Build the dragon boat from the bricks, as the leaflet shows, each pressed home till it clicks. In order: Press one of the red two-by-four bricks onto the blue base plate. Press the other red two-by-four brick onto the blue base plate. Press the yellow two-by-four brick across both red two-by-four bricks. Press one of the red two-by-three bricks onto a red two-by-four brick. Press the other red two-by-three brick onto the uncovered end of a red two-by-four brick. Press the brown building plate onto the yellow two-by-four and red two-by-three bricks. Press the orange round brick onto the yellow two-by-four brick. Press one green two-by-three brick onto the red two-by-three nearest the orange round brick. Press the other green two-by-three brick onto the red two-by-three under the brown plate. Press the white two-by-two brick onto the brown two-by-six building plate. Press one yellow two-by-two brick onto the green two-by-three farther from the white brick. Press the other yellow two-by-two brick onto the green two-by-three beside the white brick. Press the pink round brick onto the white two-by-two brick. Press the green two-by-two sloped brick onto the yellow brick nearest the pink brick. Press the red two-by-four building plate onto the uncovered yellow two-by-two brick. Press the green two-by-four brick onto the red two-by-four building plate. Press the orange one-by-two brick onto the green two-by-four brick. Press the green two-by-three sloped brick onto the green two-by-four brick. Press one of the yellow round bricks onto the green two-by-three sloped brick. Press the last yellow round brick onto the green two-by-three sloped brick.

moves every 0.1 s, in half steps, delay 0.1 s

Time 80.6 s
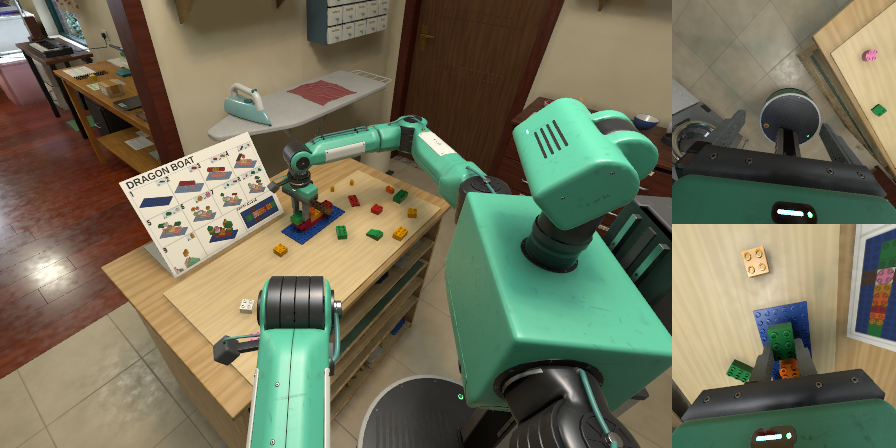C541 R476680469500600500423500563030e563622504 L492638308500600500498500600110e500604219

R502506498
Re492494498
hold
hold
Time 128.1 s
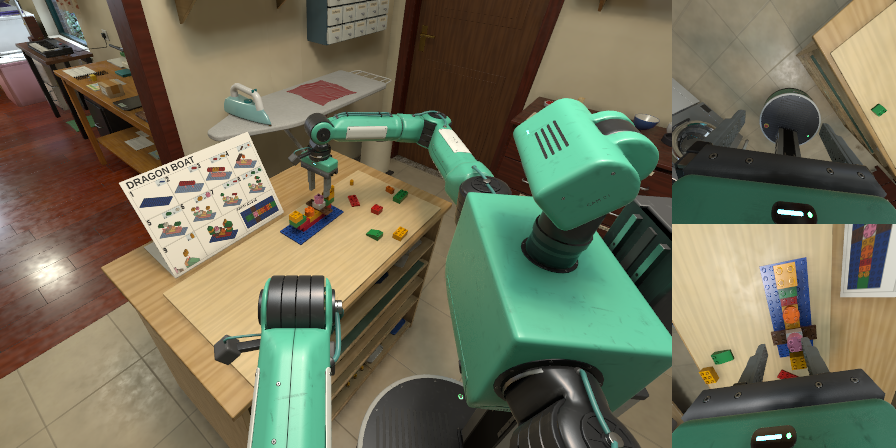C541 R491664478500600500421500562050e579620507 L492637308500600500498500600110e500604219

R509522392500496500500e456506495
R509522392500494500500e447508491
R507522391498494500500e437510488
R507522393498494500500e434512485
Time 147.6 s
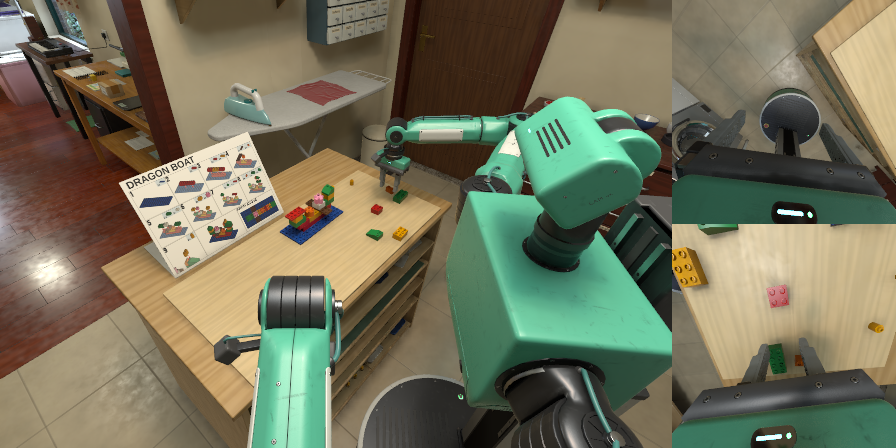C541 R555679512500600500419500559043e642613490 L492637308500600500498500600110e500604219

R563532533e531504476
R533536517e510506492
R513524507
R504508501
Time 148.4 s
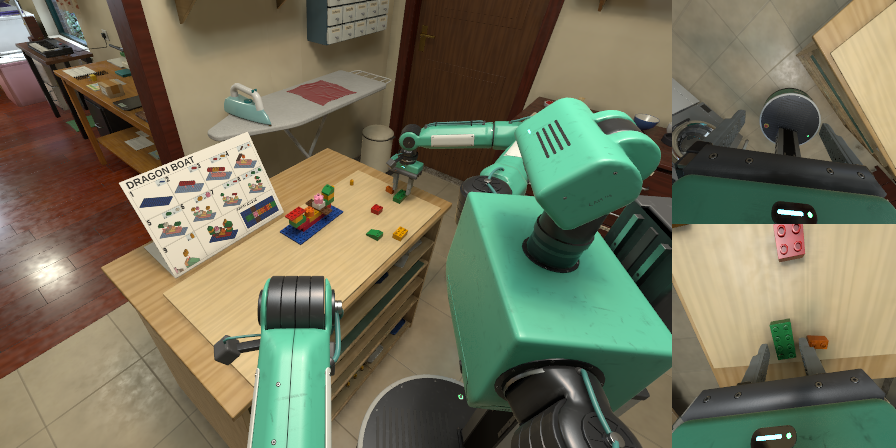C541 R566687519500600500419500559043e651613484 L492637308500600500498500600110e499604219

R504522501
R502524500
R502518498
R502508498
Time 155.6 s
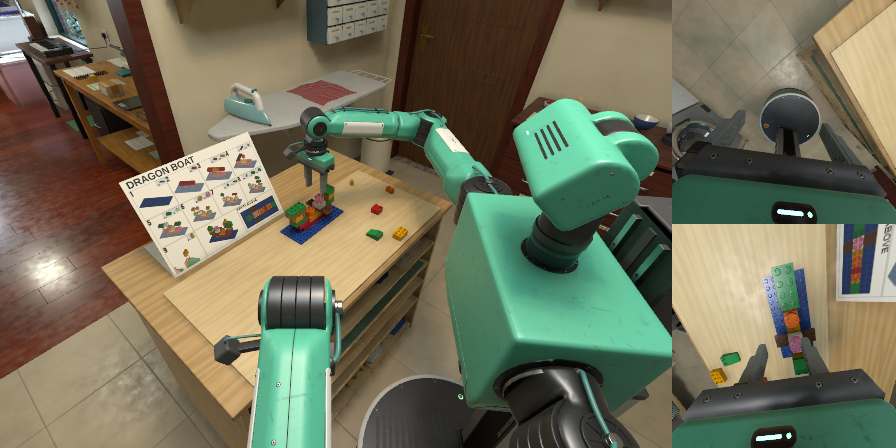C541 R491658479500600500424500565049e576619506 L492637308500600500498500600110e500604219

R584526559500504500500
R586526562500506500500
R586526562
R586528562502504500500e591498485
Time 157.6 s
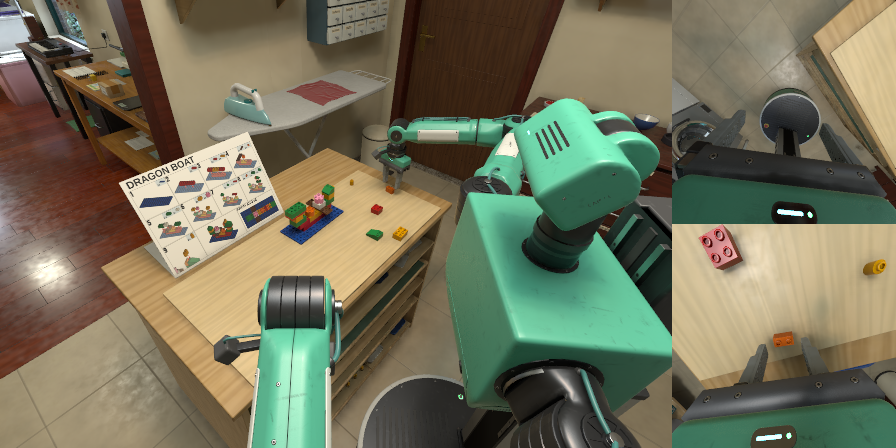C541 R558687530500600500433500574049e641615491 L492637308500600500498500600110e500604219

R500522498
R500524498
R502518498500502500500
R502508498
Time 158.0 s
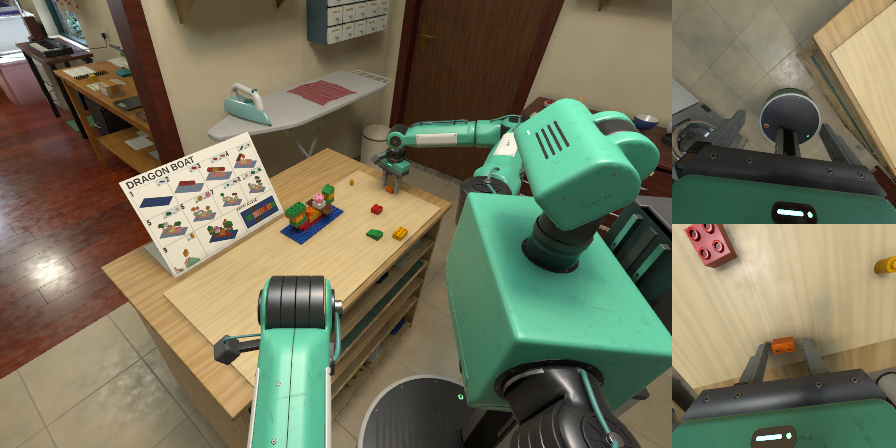C541 R558692530500600500433500574049e640615492 L492637308500600500498500600110e500604219

hold
hold
R500498498500500500471
hold
hold
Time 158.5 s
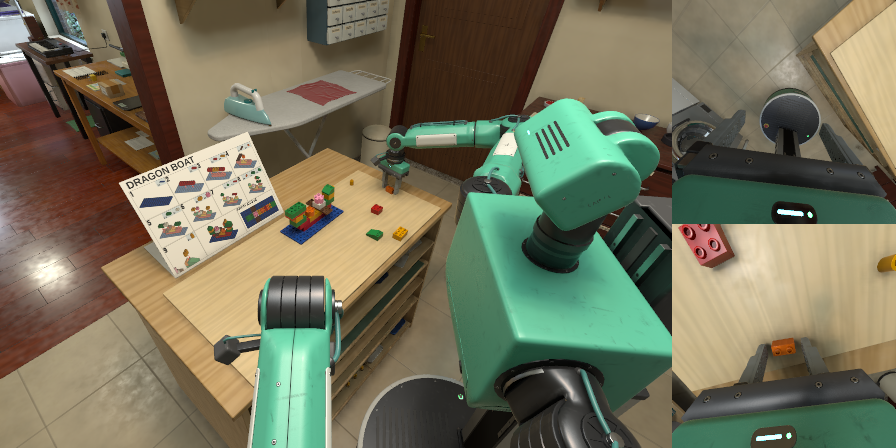C541 R558693530500600500433500574046e640615492 L492637308500600500498500600110e500604219

hold
hold
hold
R495478493e500504500
R483458484500498500500e498502502
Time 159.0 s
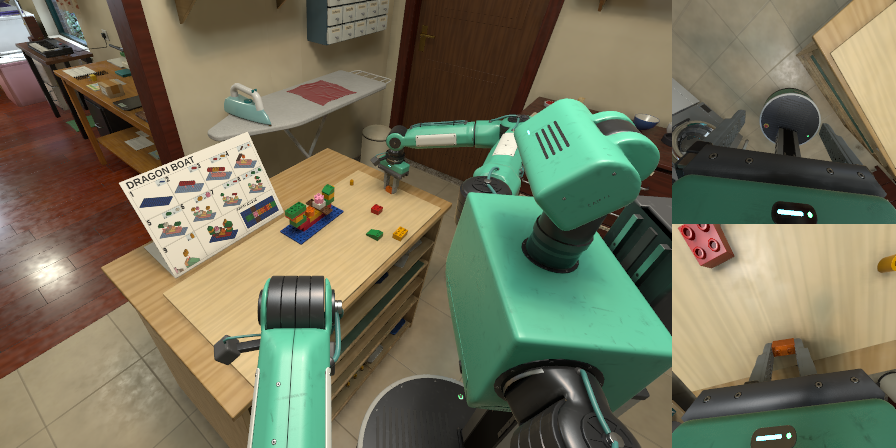C541 R558693529500600500433500574030e640615492 L492637308500600500498500600110e500604219

R456452465500496500500e479502512
R433454446500496500500e463504521
R422456442500496500500e454504526
R420460439500496500500e446502528
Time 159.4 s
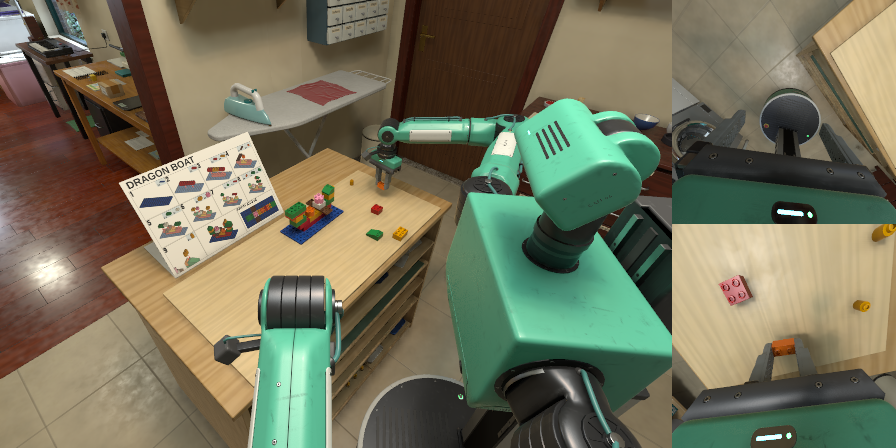C541 R546683521500600500431500573030e636616494 L492637308500600500498500600110e500604219

R420462439500494500500e439506529
R421460437500494500500e429506529
R420458439500496500500e425510528
R422458440500496500500
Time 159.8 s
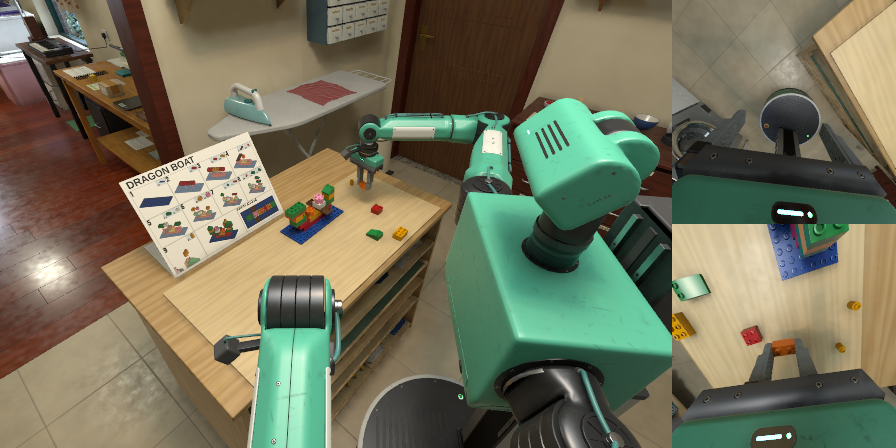C541 R528674508500600500429500570030e623617500 L492637308500600500498500600110e500604219

R422458440500494500500
R422460440
R420460439500496502500
R421460437500494502500
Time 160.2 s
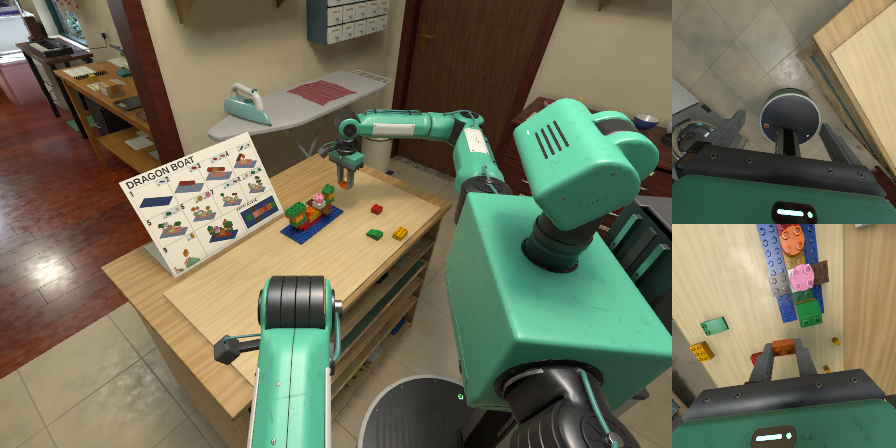C541 R510666495500600500426500568030e604618505 L492637308500600500498500600110e500604219

R420458439
R422460440500496500500
R421464437500494500500
R420472439
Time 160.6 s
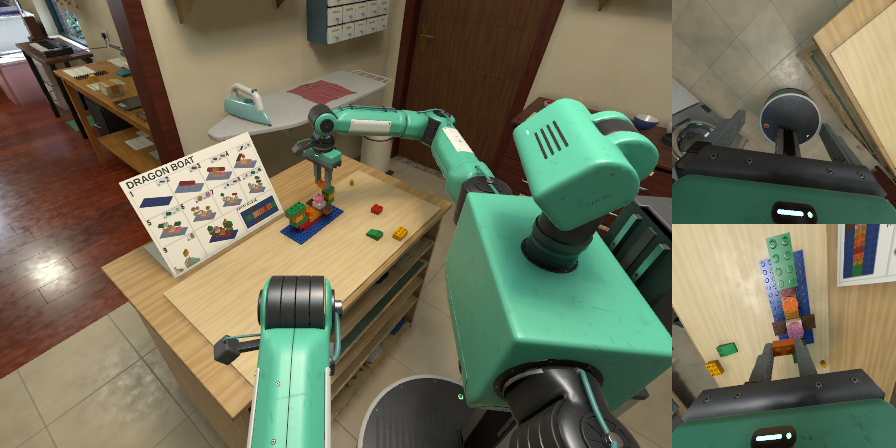C541 R492657482500600500424500565030e582618507 L492637308500600500498500600110e500604219

R431498448500496500500e417496486
R445526457500496502500e438500486
R471538474500498502500e467506493
R494536491
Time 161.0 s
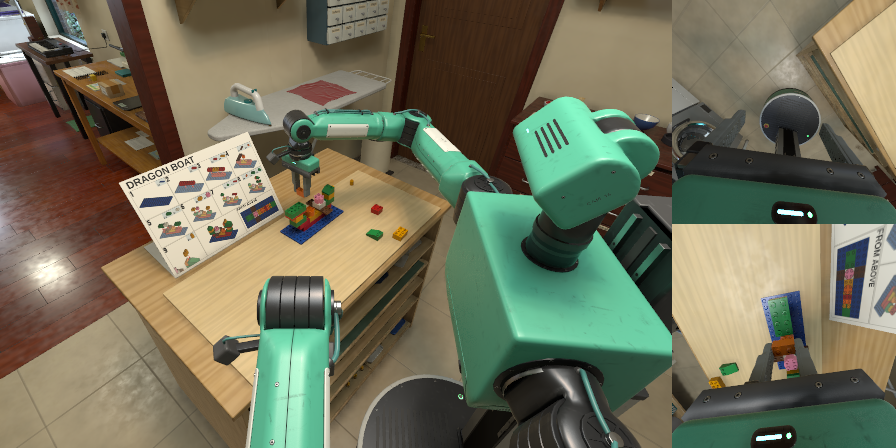C541 R477659471500600500422500563030e564618504 L492638308500600500498500600110e500604219

R502526498500498502500
R502518498
R502510498
R502506498
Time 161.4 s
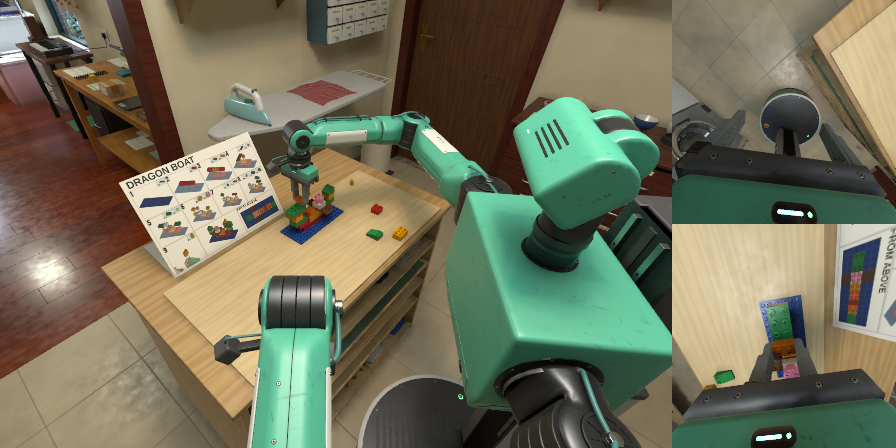C541 R477665471500600500421500562030e563619504 L492637308500600500498500600110e500604219

hold
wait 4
R502506498
R502512498
hold
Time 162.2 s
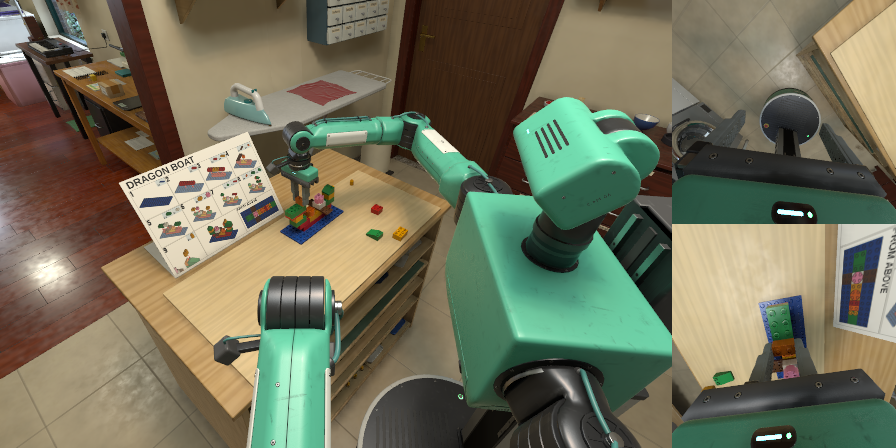C541 R477666471499600500421500562030e564620504 L492637308500600500498500600110e500604219

hold
hold
R502502498
R502498498
hold
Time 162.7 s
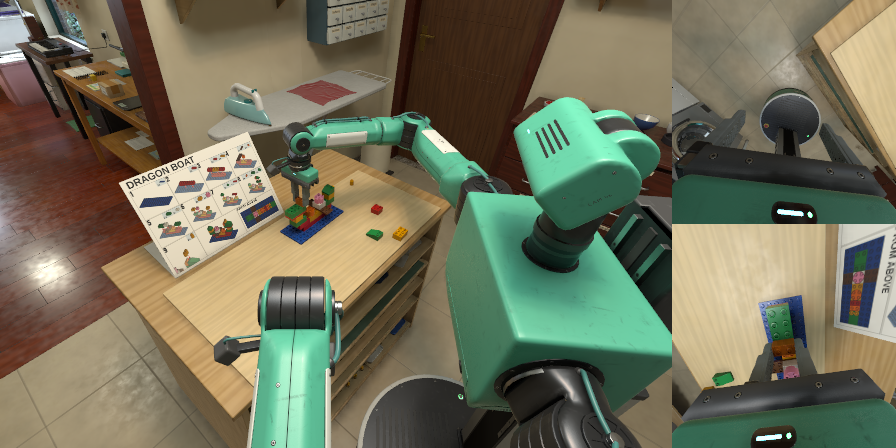C541 R477666471500600500421500562030e564620504 L492638308500600500498500600110e500604219

R502498498500500500515
R502498498500500500513
hold
hold
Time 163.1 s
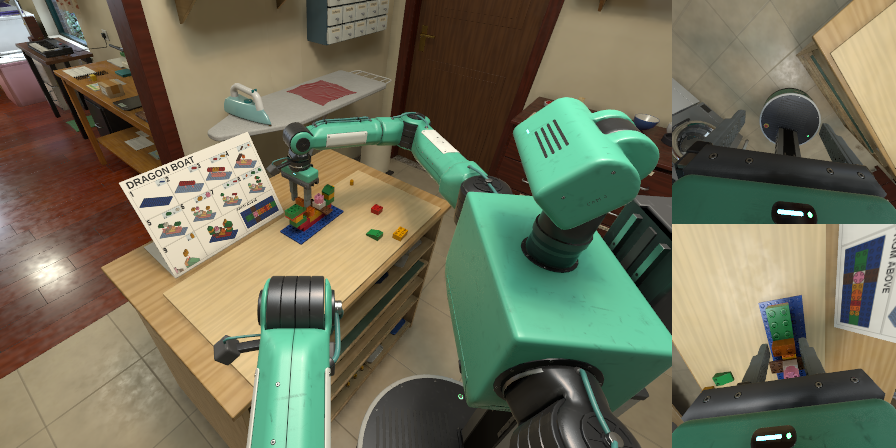C541 R477666471500600500421500562043e564620504 L492637308500600500498500600110e500604219

R500494498
R500472498
R505450497500504500506
R525440495500520500500
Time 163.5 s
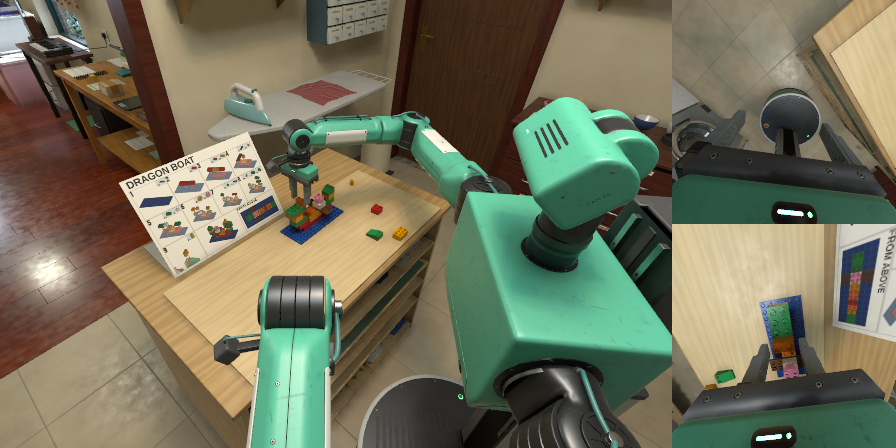C541 R477662471500600500422500562043e563620504 L492637308500600500498500600110e500604219

R548446493500538500500
R573484492500552500500
R589526491500562498500
R596546490500568498500
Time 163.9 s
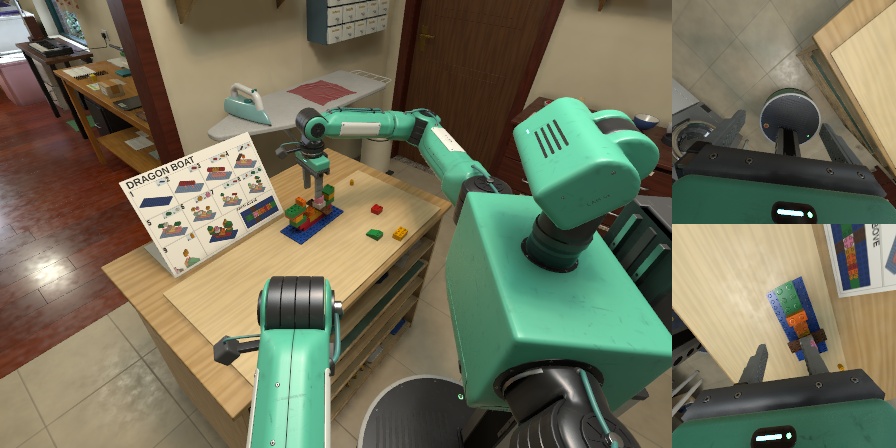C541 R489656469499600500446500584049e571618506 L492637308500600500498500600110e500604219

R598548489500568500500
R598548489500568500500
R596546488498568498500
R596546488498566498500e591498494
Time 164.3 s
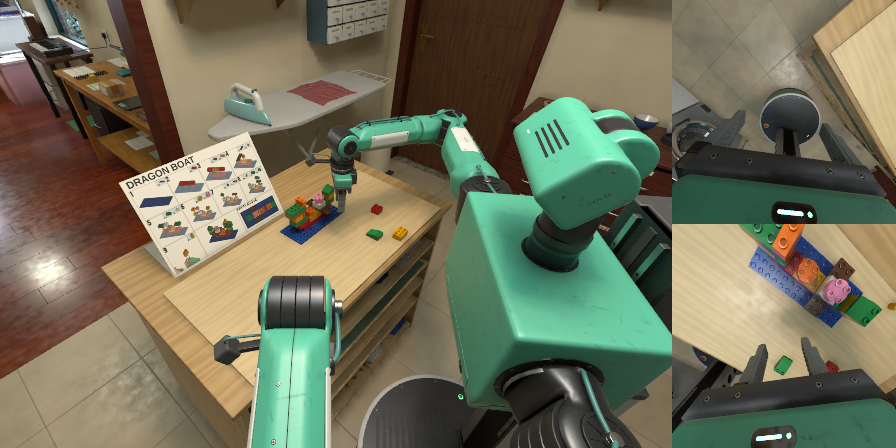C541 R510667467499600501495499600049e592618507 L492637308500600500498500600110e500604219

R598548489500566500500e594500486
R596548488500568500500e595498482
R590548489498564500500e588490477
R565548492498550500500
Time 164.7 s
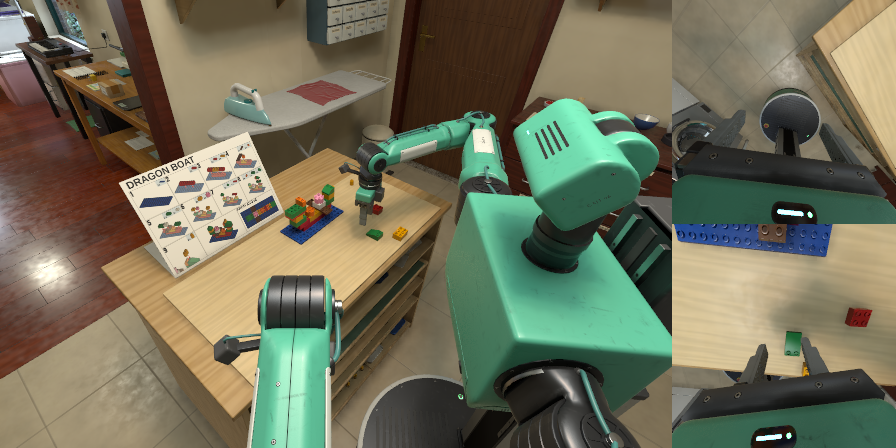C541 R531679465500600500545500589049e613617503 L492637308500600500498500600110e500604219

R534546494500532500500
R513528496500514500500
R504510499
R500500500500500500500
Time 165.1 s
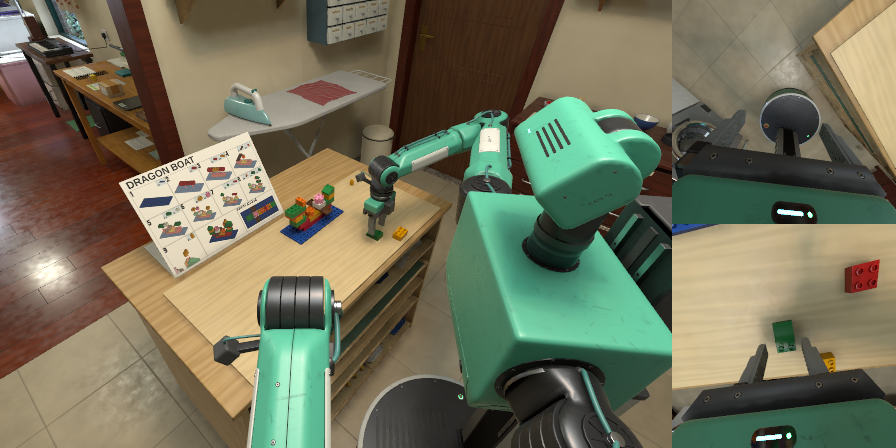C541 R538687464500600500563500578049e622615501 L492638308500600500498500600110e500604219

R500498498
hold
hold
R502508500
R502518500
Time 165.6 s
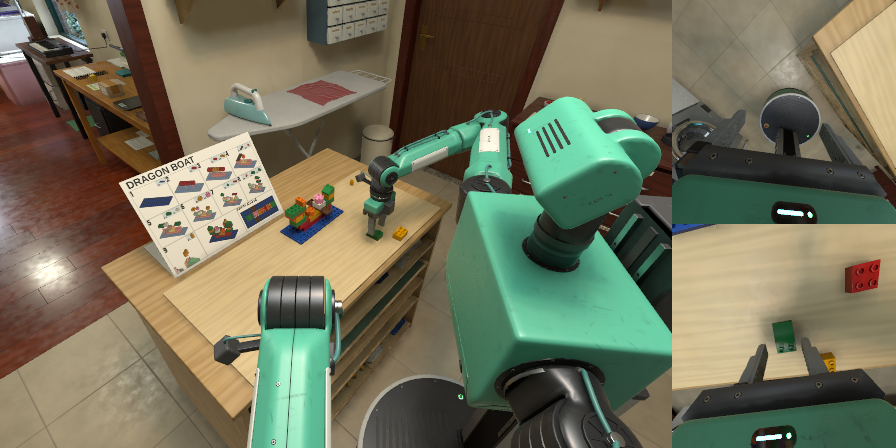C541 R538687464500600500563500578049e622615501 L492637308500600500498500600110e500604219

R502524500
R502526498
R502518498
R502510498
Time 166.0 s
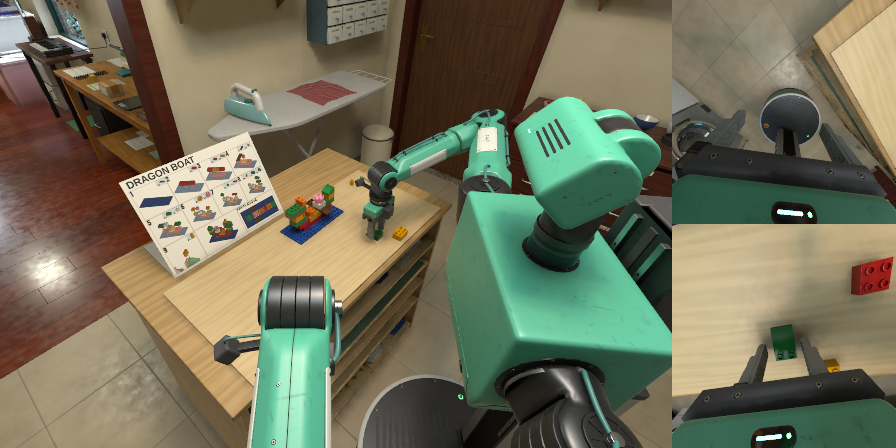C541 R538692465500600500562500578049e620615501 L492637308500600500498500600110e500604219

hold
hold
R502498498500500500471
hold
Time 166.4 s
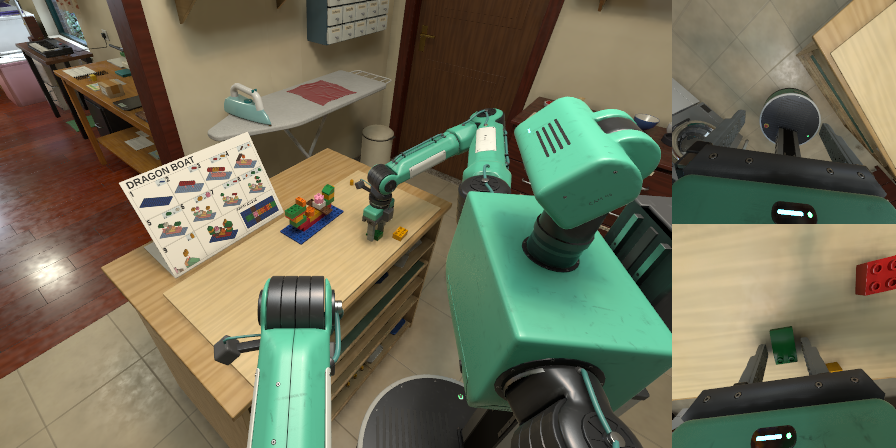C541 R538694465500600500563500578049e620615501 L492637308500600500498500600110e500604219

hold
hold
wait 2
R494478499500494500500
R484460499500482500500
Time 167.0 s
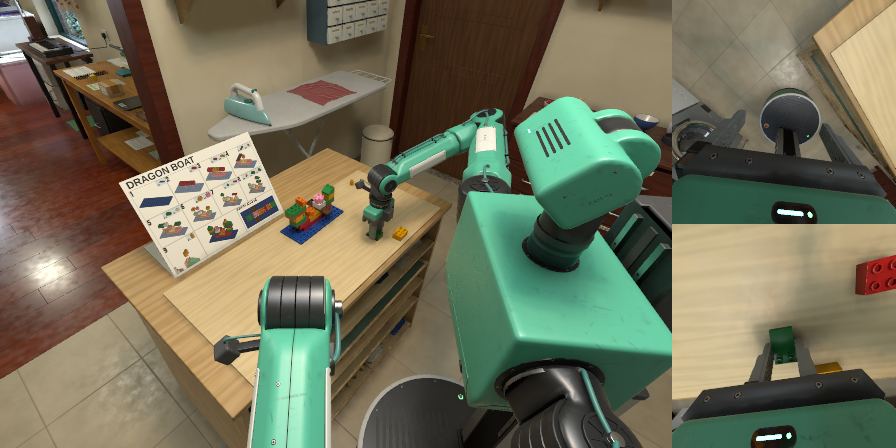C541 R538694465500600500563500578030e620615501 L492637308500600500498500600110e500604219

R458450498500464500500
R431446497500450500500
R417448498500446500500
R414450499502444500500
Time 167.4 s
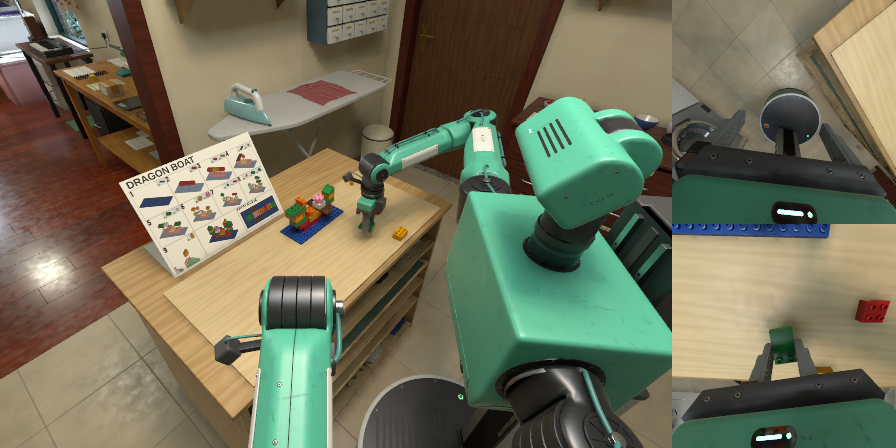C541 R528684464500600500541500591030e612616504 L492637308500600500498500600110e500604219

R414448499502444500500
R415448497500444502500
R415448497500444502500
R415448497502444500500
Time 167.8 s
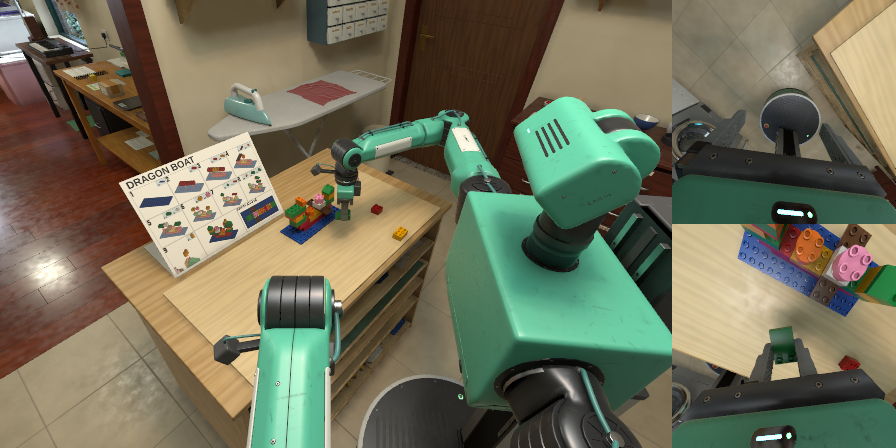C541 R509673465500600500498500600030e592618507 L492637308500600500499500600110e500604219

R413448497502442500500
R413450497500444502500
R414450499500444502500e413490485 Le500502502
R416456500502444502500e416486481
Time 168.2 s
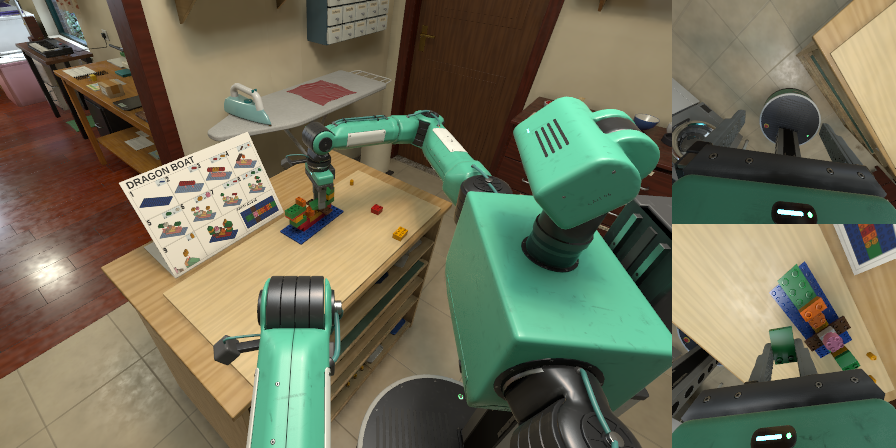C541 R492663464500600500460500592030e572619506 L492637308500600500498500600110e500604219

R427486498502448502500e430494482
R445520497502456500500
R472534498502474500500
R494532499500492502500
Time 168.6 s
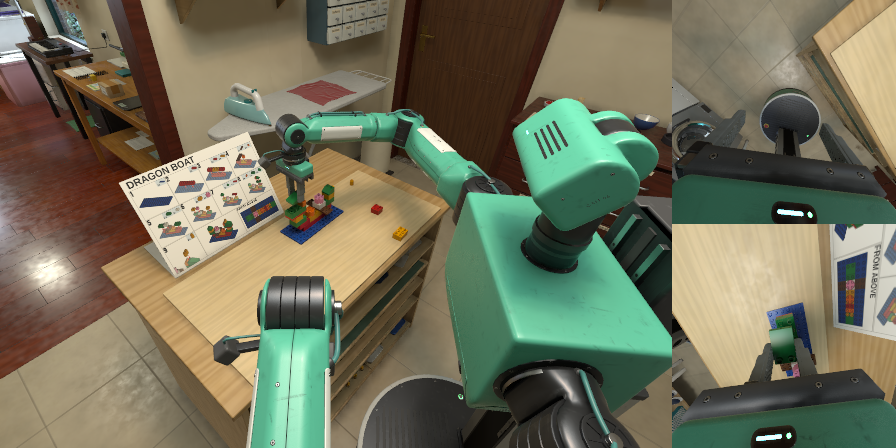C541 R473658464501600500425501566030e557617502 L492637308500600500498500600110e500604219

R506526501
R507518504
R504510503
R502506498
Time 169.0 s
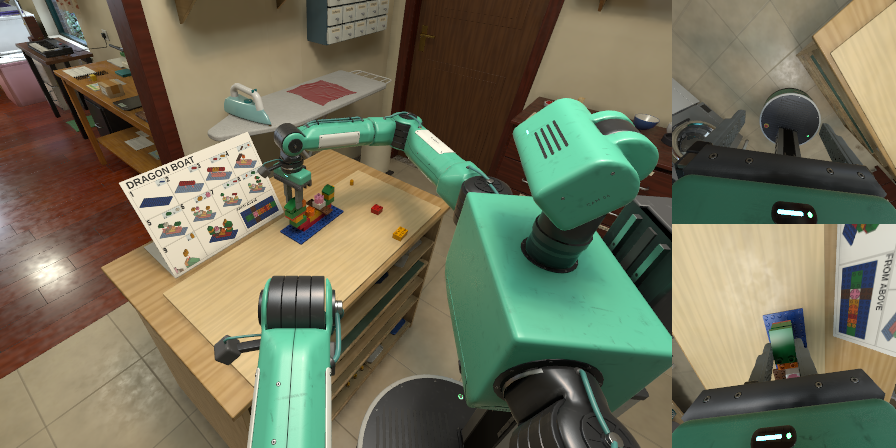C541 R472665465500600500422500563030e557619502 L492637308500600500498500600110e500604219

hold
R502500498
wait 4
R504500501
hold
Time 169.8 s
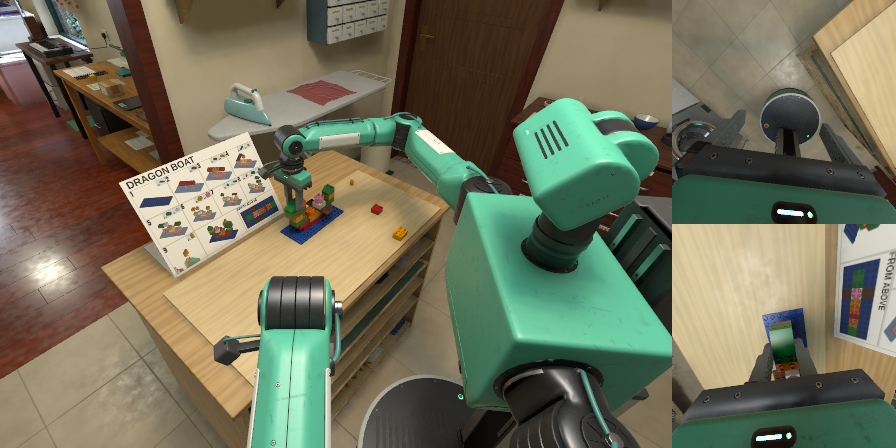C541 R472665465500600500422500563030e557619502 L492637308500600500498500600110e500604219

R504502503
R505506503
R507512504
R507518505
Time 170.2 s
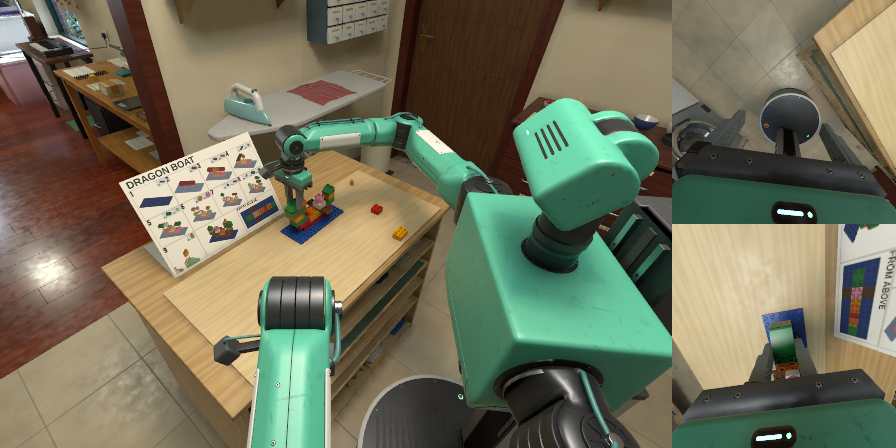C541 R473666465499600500422500563030e558620503 L492637308500600500498500600110e500604219

R507524505
R507520505
hold
hold
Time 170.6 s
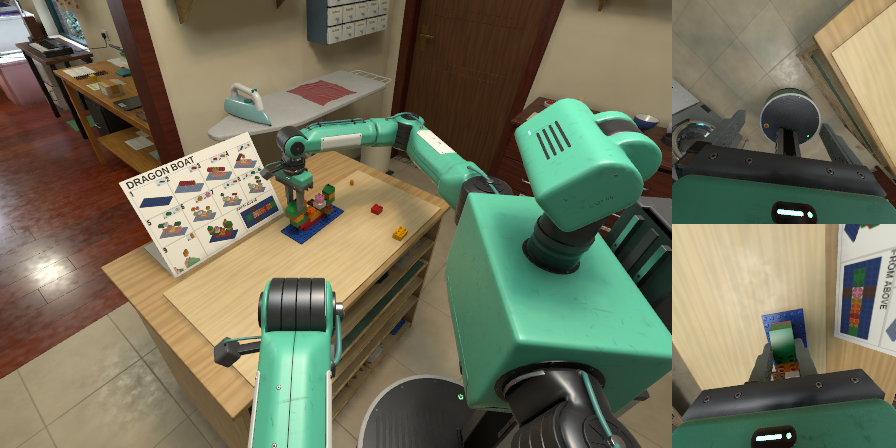C541 R473667466499600500422499563030e559620503 L492638308500600500498500600110e500604219

R507522505503500496500
R507524505503500495500
hold
R509524508
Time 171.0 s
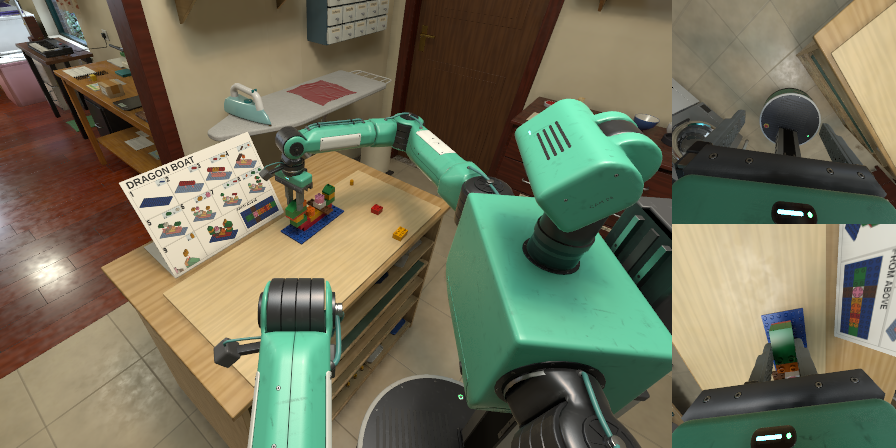C541 R473667465500600501422500563030e558620502 L492638308500600500498500600110e500604219

hold
hold
R505512503
R502502500
R502500498
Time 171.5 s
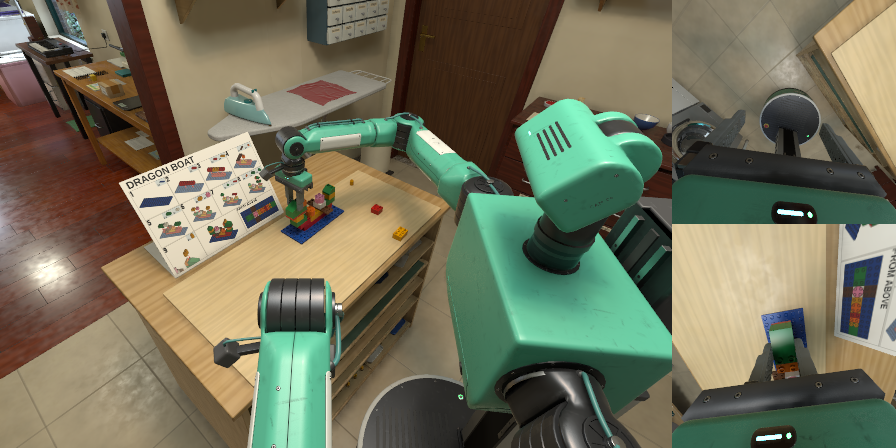C541 R473667466500600501422500563030e558620502 L492638308500600500498500600110e500604219

R504500499500500498515
R504500499500500498513
hold
hold
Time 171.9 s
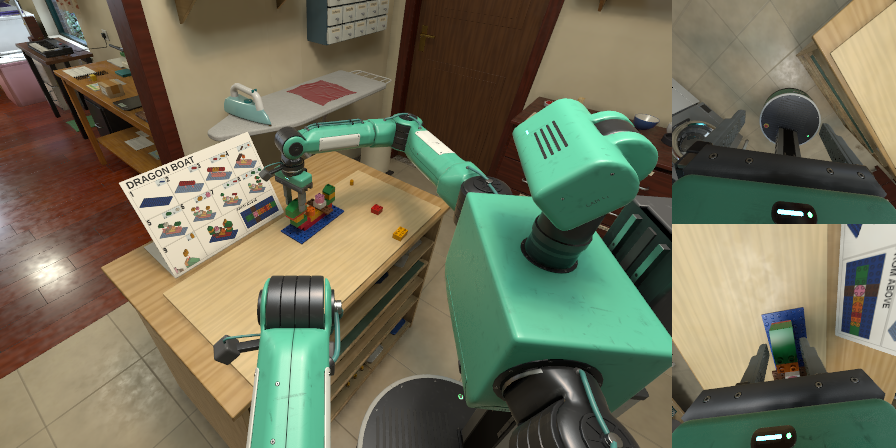C541 R473667466502600501422501563045e557620502 L492637308500600500499500600110e500604219

R500492498
R500472498500500502500
R502450500499500504490
R508432512
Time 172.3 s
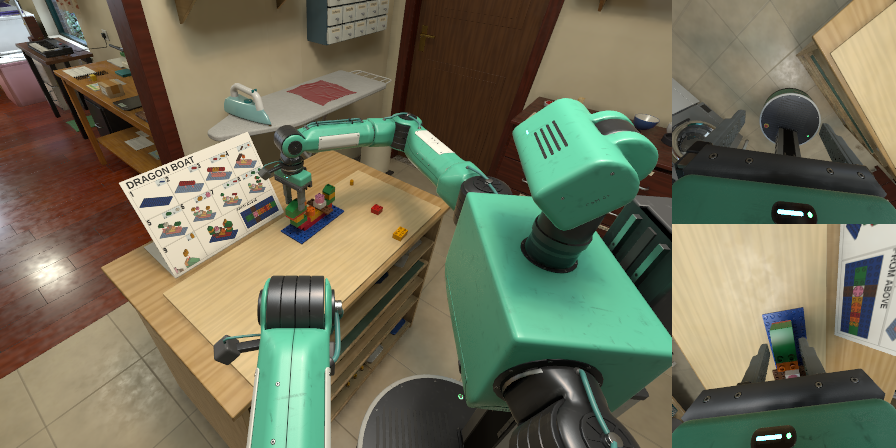C541 R473664466501600500422501563043e557620502 L492637308500600500498500600110e500604219

R515432529
R527468558
R539510583
R545528592
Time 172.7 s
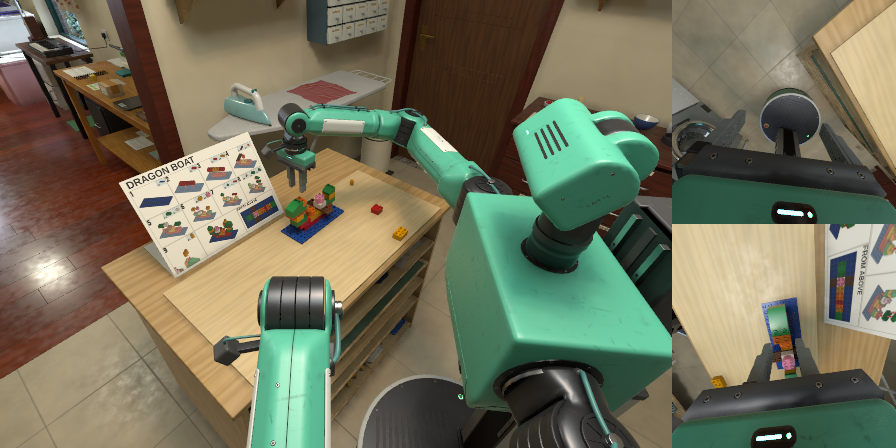C541 R476653473500600500422500563033e562617504 L492637308500600500498500600110e500604219

R545530592
R545530592
R545530592
R543530592
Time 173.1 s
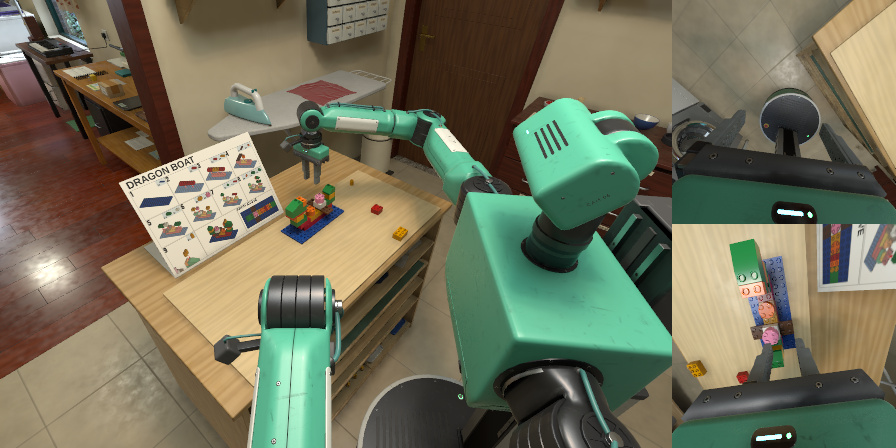C541 R486660494500600500422500563033e577619506 L492637308500600500498500600110e500604219

R543530592
R543534590
R542542586
R538558575
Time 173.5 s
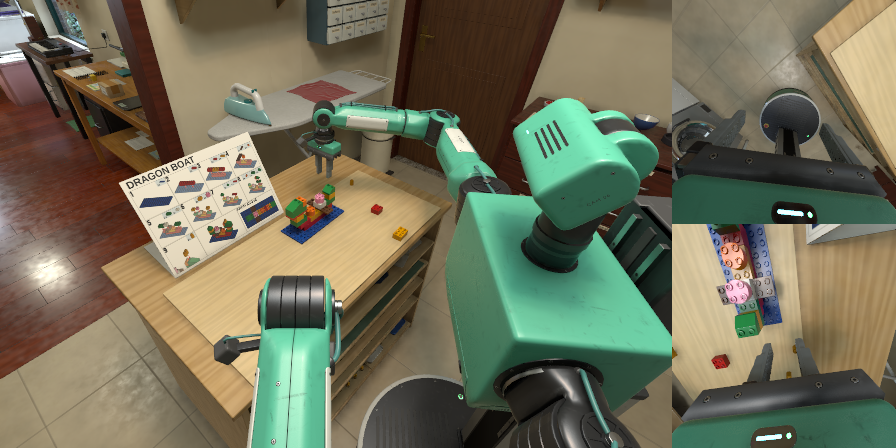C541 R495668515500600500422500563033e588619507 L492637308500600500498500600110e500604219

R529570559
R517568536
R507554514
R504530501
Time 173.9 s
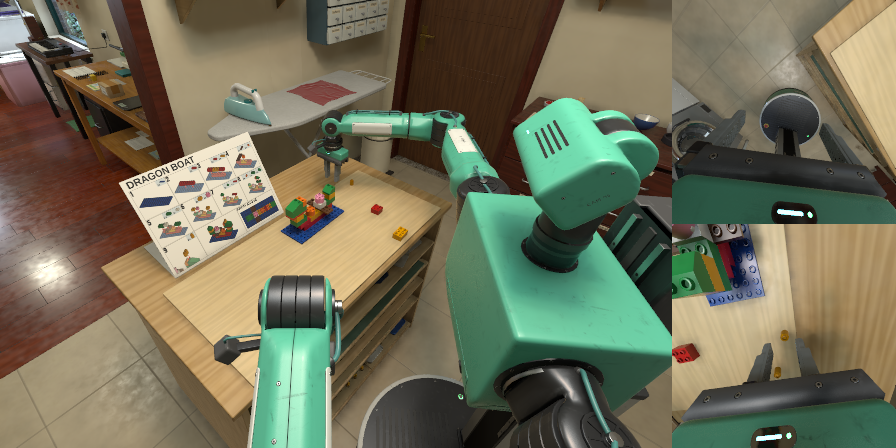C541 R501682529500600500422501563033e592619507 L492637308500600500498500600110e500604219

R503510496
hold
hold
hold
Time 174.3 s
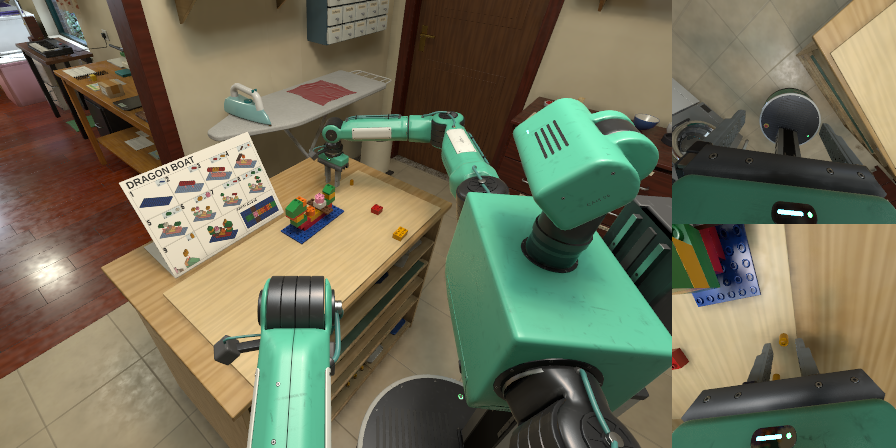C541 R502687529500600500422500563033e591620507 L492637308500600500498500600110e500604219

R502506498
R503514496
R503520496
R501522496
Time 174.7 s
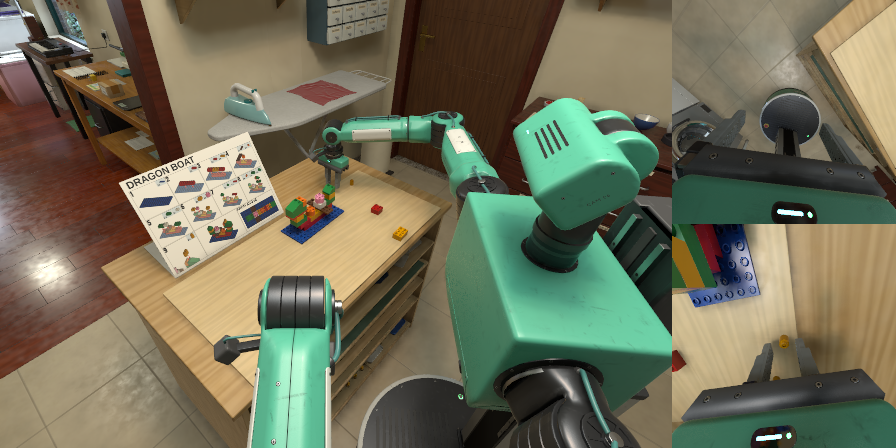C541 R502689529500600500422500563033e591620507 L492637308500600500498500600110e500604219

R500516498
R502508498
hold
hold
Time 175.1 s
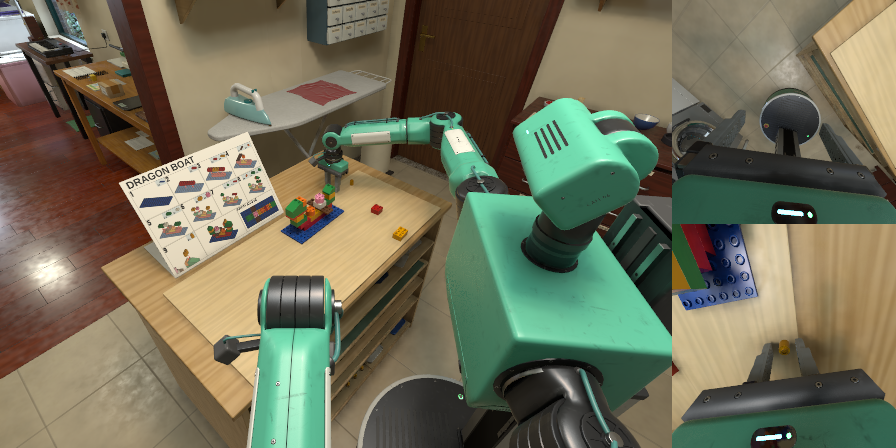C541 R502693529500600500422500563033e591620507 L492637308500600500498500600110e500604219

R500496498500500502466
hold
hold
hold
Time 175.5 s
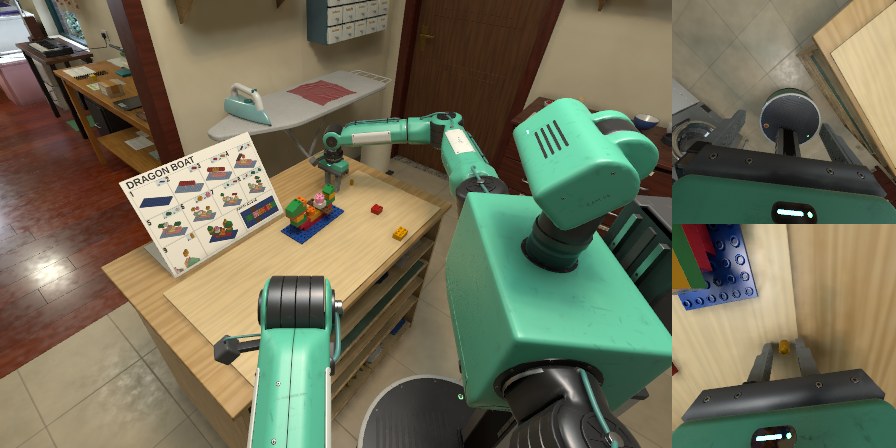C541 R502693529500600500422500563033e591620507 L492637308500600500498500600110e500604219

hold
hold
hold
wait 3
R500476498
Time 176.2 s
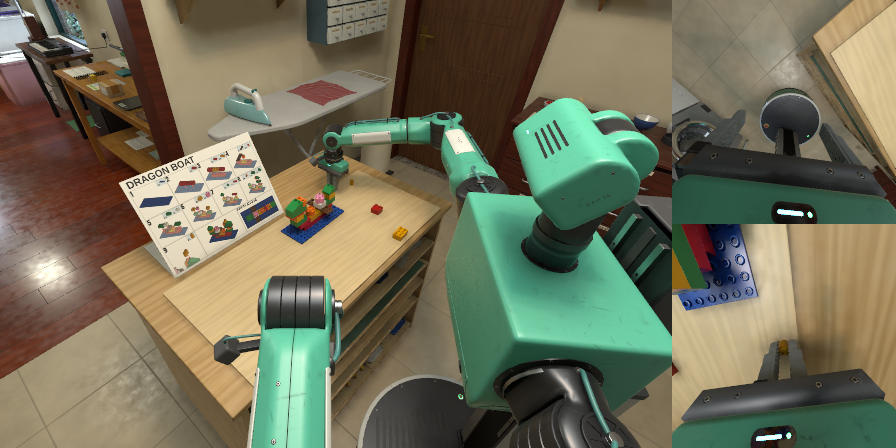C541 R502693529500600500422500563014e591620507 L492637308500600500498500600110e500604219

R499452494
R494430478
R487416461
R479420443
